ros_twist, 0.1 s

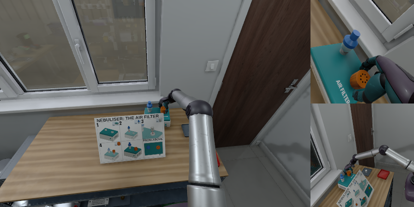R 797 -12 980, -2 0 -100, 91 42 -2, 58, tips 15 10 124, 24 83 126, 6 83 126, -10 40 62, -21 39 56. Base. Camera 28 143 1694, 76 -9 -64, -11 -99 0

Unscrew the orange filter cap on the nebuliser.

twist: {linear: {x: -0.001, y: -0.006, z: -0.003}, angular: {x: 0.03, y: 0.02, z: -1.70}}
gripper: {position: 0.056}
thumb: {thumb_x: 0.000, thumb_y: 0.000, thumb_z: 0.000}
index: {index_x: 0.000, index_y: 0.000, index_z: 0.000}
middle: {middle_x: 0.000, middle_y: 0.000, middle_z: 0.000}
ring: {ring_x: 0.000, ring_y: 0.000, ring_z: 0.000}
little: {little_x: -0.003, little_y: 0.000, little_z: 0.013}
cmd_vel: {linear: {x: 0.000, y: 0.000}, angular: {z: 0.00}}
